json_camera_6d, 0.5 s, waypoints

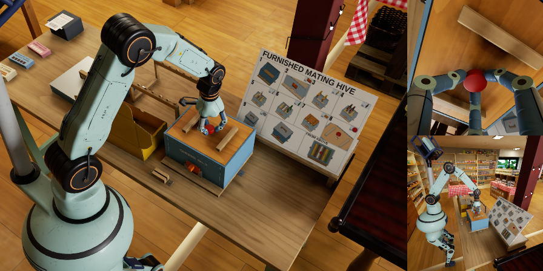R 21 -27 1458, 1 68 73, 58 -60 55, 30, tips 0 -23 146, 20 12 146, -19 11 146. Base. Camera 1284, 0 -63 -78
{"arm": {"position": [0.021, -0.027, 1.458], "rotation": [-0.817, -0.416, 0.399, 0.576, -0.604, 0.551], "gripper": 0.030, "thumb": [0.000, -0.023, 0.146], "index": [0.020, 0.012, 0.146], "middle": [-0.019, 0.011, 0.146]}, "base": [0.000, 0.000, 0.000]}

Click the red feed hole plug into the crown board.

{"arm": {"position": [0.021, -0.019, 1.469], "rotation": [-0.817, -0.416, 0.399, 0.576, -0.604, 0.551], "gripper": 0.013, "thumb": [0.000, 0.010, 0.126], "index": [-0.018, -0.011, 0.114], "middle": [0.018, -0.011, 0.115]}, "base": [0.000, 0.000, 0.000]}
